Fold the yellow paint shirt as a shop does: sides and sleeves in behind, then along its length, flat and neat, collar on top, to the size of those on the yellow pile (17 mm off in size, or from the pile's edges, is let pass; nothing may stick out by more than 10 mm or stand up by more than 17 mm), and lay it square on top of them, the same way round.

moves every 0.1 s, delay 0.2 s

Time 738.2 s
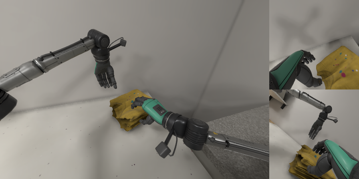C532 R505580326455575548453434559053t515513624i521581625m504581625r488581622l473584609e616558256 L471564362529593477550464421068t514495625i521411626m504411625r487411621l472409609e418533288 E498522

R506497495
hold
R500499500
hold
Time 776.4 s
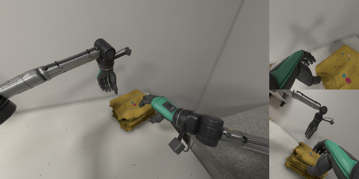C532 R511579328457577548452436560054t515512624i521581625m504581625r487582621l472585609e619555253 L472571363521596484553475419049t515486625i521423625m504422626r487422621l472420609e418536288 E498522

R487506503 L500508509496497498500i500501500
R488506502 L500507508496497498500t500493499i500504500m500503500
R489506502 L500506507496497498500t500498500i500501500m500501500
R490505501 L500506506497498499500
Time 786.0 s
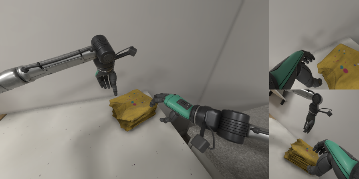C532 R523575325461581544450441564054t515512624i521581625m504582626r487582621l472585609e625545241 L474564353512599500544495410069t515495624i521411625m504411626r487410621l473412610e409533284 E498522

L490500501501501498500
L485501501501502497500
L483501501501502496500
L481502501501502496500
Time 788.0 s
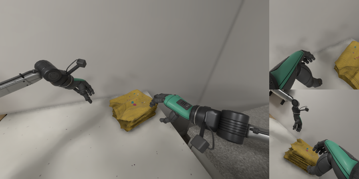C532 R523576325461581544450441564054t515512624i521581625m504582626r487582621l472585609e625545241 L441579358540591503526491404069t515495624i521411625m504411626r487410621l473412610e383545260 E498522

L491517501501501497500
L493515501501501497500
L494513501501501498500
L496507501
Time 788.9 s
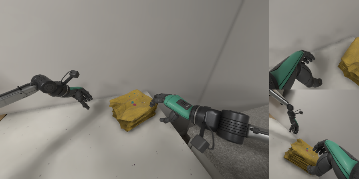C532 R523576325461581544450441564054t515512624i521581625m504582626r487582621l472585609e625545241 L437588359546589503523492403069t515495624i521411625m504411626r487410621l473412610e381549257 E498522

L507490500
L510487500498499500500
L511485499498498501500
L512484500498498501500
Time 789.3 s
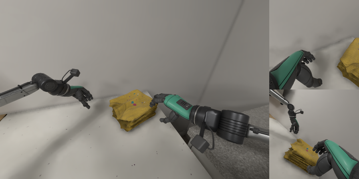C532 R523576325461581544450441564054t515512624i521581625m504582626r487582621l472585609e625545241 L439586358546589502523491403069t515495624i521411625m504411626r487410621l473412610e382548258 E498522

L512484500498499502500e505492509
L513484501498499502500
L514485501497498501500
L515488502497497501500
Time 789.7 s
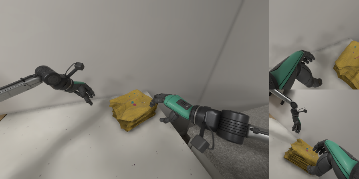C532 R523576325461581544450441564054t515512624i521581625m504582626r487582621l472585609e625545241 L444580358544590501526488404069t515495624i521411625m504411626r487410621l473412610e384545262 E498522

L516490503496497502500
L517492504495497503500
L517492504494496503500
L518493505494495503500
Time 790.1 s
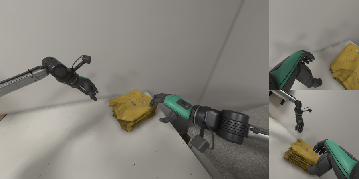C532 R523576325461581544450441564054t515512624i521581625m504582626r487582621l472585609e625545241 L450575359542591498530484406069t515495624i521411625m504411626r487410621l473412610e389544268 E498522

L519494505494495504500
L519495505493495504500
L519495506493495504500
L519495507494495504500
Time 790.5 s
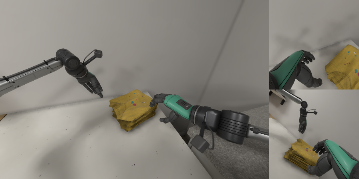C532 R523576325461581544450441564054t515512624i521581625m504582626r487582621l472585609e625545241 L458572361537592491538476410069t515495624i521411625m504411626r487410621l473412610e397541277 E498522

L520495508494495504500
L520496508494495503500e529489518
L520497508493495503500
L519498509494495503500
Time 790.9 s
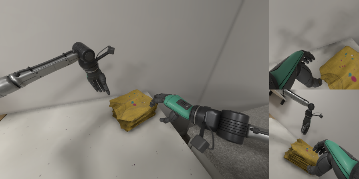C532 R523576325461581544450441564054t515512624i521581625m504582626r487582621l472585609e625545241 L466571364534593485545470416069t515495624i521411625m504411626r487410621l473412610e408538284 E498522

L520499510494495503500
L519501510496496503500
L519502510497498502500
L518504510498498502500
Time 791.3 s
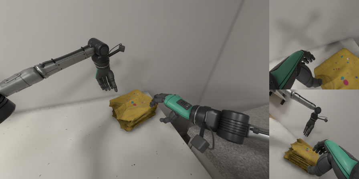C532 R523576325461581544450441564054t515512624i521581625m504582626r487582621l472585609e625545241 L474570367531593479552465422069t515495624i521411625m504411626r487410621l473412610e422535290 E498522

L518506511498498501500
L517508511498498501500
L516508510
L515508510499499501500
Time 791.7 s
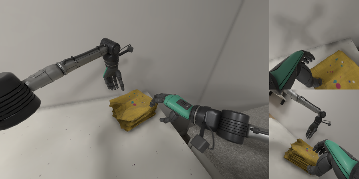C532 R523576325461581544450441564054t515512624i521581625m504582626r487582621l472585609e625545241 L480572371530592477554463424069t515495624i521411625m504411626r487410621l473412610e435534292 E498522

L514507510499498501500
L513507509499498501500
L511506508499499501500
hold
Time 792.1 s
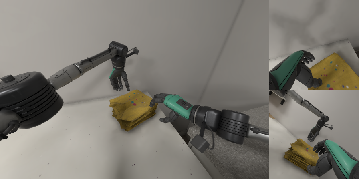C532 R523576325461581544450441564054t515512624i521581625m504582626r487582621l472585609e625545241 L487576375530592475556462427069t515495624i521411625m504411626r487410621l473412610e449534293 E498522

L502500501
hold
hold
L500500500
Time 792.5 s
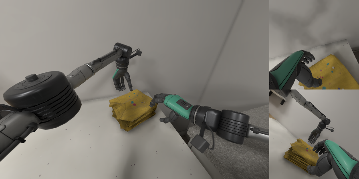C532 R523576325461581544450441564054t515512624i521581625m504582626r487582621l472585609e625545241 L489577376529592474557462427069t515495624i521411625m504411626r487410621l473412610e455533292 E498522

hold
L500501500
L500503500
L500505500
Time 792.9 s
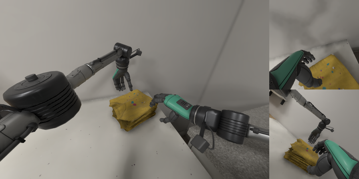C532 R523576325461581544450441564054t515512624i521581625m504582626r487582621l472585609e625545241 L489577376529592475557462427069t515495624i521411625m504411626r487410621l473412610e455533292 E498522

L500506500
L500506501
L500506501500499501500
L500506500
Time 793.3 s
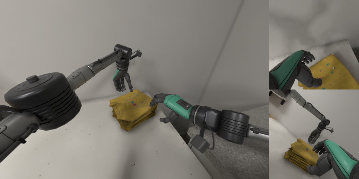C532 R523576325461581544450441564054t515512624i521581625m504582626r487582621l472585609e625545241 L489579377529592475557462427069t515495624i521411625m504411626r487410621l473412610e455534292 E498522

L500506499
L500505499
L500505499
L500505499
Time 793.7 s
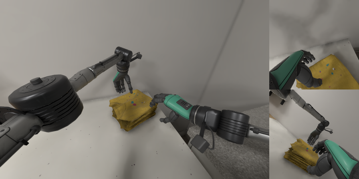C532 R523576325461581544450441564054t515512624i521581625m504582626r487582621l472585609e625545241 L489582377528593475558463427069t515495624i521411625m504411626r487410621l473412610e455536292 E498522

L500506499
L501506499
L501506498
L502504497
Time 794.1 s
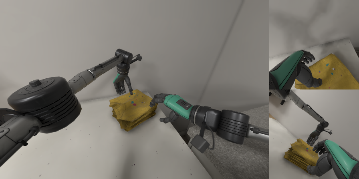C532 R523576325461581544450441564054t515512624i521581625m504582626r487582621l472585609e625545241 L489584376528593475558463428069t515495624i521411625m504411626r487410621l473412610e454537292 E498522

L502503497
L503502496
L503501495
L504500495
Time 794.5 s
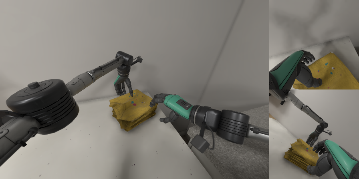C532 R523576325461581544450441564054t515512624i521581625m504582626r487582621l472585609e625545241 L490586375528593475558463427069t515495624i521411625m504411626r487410621l473412610e451538293 E498522

L504499495
L504499495
L503499495
L504499495
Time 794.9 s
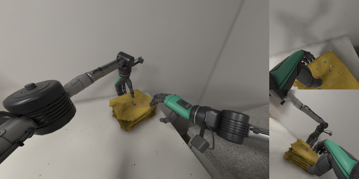C532 R523576325461581544450441564054t515512624i521581625m504582626r487582621l472585609e625545241 L491586374528593475558463427069t515495624i521411625m504411626r487410621l473412610e449539293 E498522

L504498495e494497499
L504498494
L503498495
L504499495
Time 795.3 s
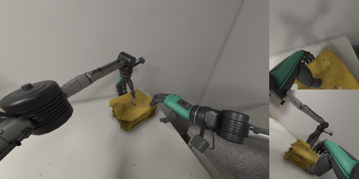C532 R523576325461581544450441564054t515512624i521581625m504582626r487582621l472585609e625545241 L493586371528593475558463427070t515495624i521411625m504411626r487410621l473412610e447538293 E498522

L504500495
L504500495
L503499495
L502499496
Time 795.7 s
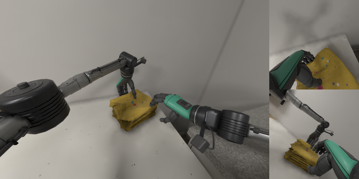C532 R523576325461581544450441564054t515512624i521581625m504582626r487582621l472585609e625545241 L494586370528593475558463427070t515495624i521411625m504411626r487410621l473412610e445538293 E498522

hold
hold
L500500500
hold
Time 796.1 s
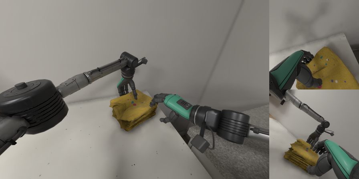C532 R523576325461581544450441564054t515512624i521581625m504582626r487582621l472585609e625545241 L495585369528593475558463427070t515495624i521411625m504411626r487410621l473412610e445538293 E498522

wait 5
L499499500
L498498502500501499500
L496497504
L495497505
L495498506
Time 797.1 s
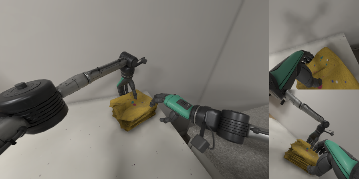C532 R523576325461581544450441564054t515512624i521581625m504582626r487582621l472585609e625545241 L494585370529592475557462427070t515495624i521411625m504411626r487410621l473412610e445538293 E498522

L494499508
L493499509
L493498510
L493497510
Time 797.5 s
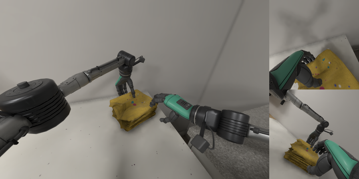C532 R523576325461581544450441564054t515512624i521581625m504582626r487582621l472585609e625545241 L492585372529592474557462427070t515495624i521411625m504411626r487410621l473412610e447538293 E498522

L494495509
L494492507
L495489505
L494488501
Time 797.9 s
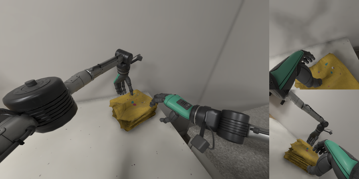C532 R523576325461581544450441564054t515512624i521581625m504582626r487582621l472585609e625545241 L489583376529592474557462427070t515495624i521411625m504411626r487410621l473412610e453536292 E498522

L494489498
L491491496
L489492494
L487495492
